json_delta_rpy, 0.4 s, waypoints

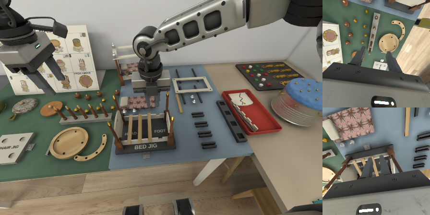R 437 -14 105, 0 0 -100, -1 -100 0, 21. L 451 266 207, 0 0 -100, -100 1 0, 59. Base. Head -6 49. Camera 118 -9 444, 66 -7 -75, -11 -99 0

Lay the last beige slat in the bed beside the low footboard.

{"right": {"position": {"x": 74.9, "y": -47.4, "z": -6.4}, "rotation": {"roll": -0.1, "pitch": -0.2, "yaw": 0.0}}, "left": {"position": {"x": -0.1, "y": 0.1, "z": 0.0}}, "base": {"forward": 0.0, "left": 0.1, "turn_left": 0.0}}
